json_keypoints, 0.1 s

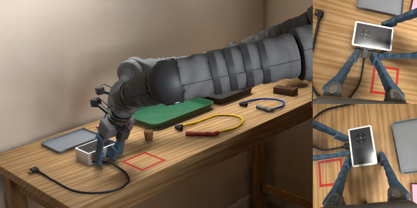R 733 -1 25, 22 45 -87, 89 -45 0, 93. L 703 81 22, 44 -22 -87, -45 -89 0, 36. Camera 18 1377 663, 35 -88 -31, -94 -35 -6
{"right": {"points": [706.5, -54.6, 129.2, 682.7, 24.5, 25.4, 783.5, -26.5, 24.9]}, "left": {"points": [649.7, 108.2, 126.5, 690.3, 56.5, 22.3, 715.5, 106.3, 22.3]}}

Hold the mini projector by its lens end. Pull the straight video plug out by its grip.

{"right": {"points": [706.3, -54.7, 129.2, 700.5, 15.2, 25.3, 765.6, -17.8, 25.1]}, "left": {"points": [649.9, 107.9, 125.6, 690.8, 56.1, 21.5, 715.9, 106.0, 21.6]}}
